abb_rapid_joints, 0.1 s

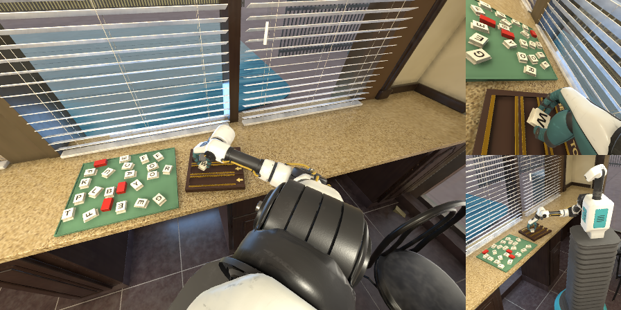R joints -3 48 103 43 -59 8, 445 -444 62, 0 -1 -100, 100 5 0, 29, tips 15 26 124, 24 69 125, 6 69 125, -10 42 56, -22 41 51. Torso joints 442. Base. Head -56 46. Camera 36 -73 676, 39 -57 -72, -83 -56 0
MoveAbsJ [-2.9,48.0,103.2,42.8,-59.2,7.7], vmax, fine, tool0;
g_MoveTo 28.7;
Set_thumb [15.1,25.6,124.2];
Set_index [23.6,69.3,125.3];
Set_middle [5.8,69.4,125.1];
Set_ring [-9.9,41.5,56.5];
Set_little [-21.7,41.4,51.0];
Set_torso [442.4];
Set_base [0.0,0.0,0.0];
Set_head [-56.0,45.9];

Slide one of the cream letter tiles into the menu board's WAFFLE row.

MoveAbsJ [-10.5,63.7,98.2,67.7,-46.7,-9.0], vmax, fine, tool0;
g_MoveTo 14.3;
Set_thumb [16.2,41.5,119.5];
Set_index [22.6,60.2,123.5];
Set_middle [6.2,61.3,122.9];
Set_ring [-9.9,43.5,55.6];
Set_little [-21.4,41.4,50.9];
Set_base [0.0,-0.1,0.0];
Set_head [-55.9,45.8];
